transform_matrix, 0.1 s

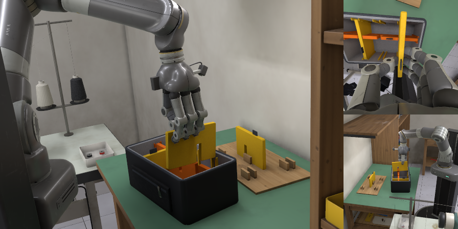R 279 -340 215, -2 -4 -100, -75 -66 4, 6, tips 0 -16 175, 30 14 178, 0 13 178, -30 13 178. Base. Camera -679 -480 559, 94 16 -30, 14 -99 -10
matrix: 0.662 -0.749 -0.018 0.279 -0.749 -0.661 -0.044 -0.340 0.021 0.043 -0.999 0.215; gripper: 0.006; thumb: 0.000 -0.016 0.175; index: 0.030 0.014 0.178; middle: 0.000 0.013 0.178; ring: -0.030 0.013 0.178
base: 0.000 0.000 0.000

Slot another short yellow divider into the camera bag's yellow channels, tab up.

matrix: 0.661 -0.751 0.015 0.276 -0.747 -0.659 -0.082 -0.337 0.071 0.043 -0.996 0.198; gripper: 0.000; thumb: 0.000 0.013 0.160; index: 0.030 -0.001 0.171; middle: 0.000 -0.001 0.172; ring: -0.030 -0.002 0.172
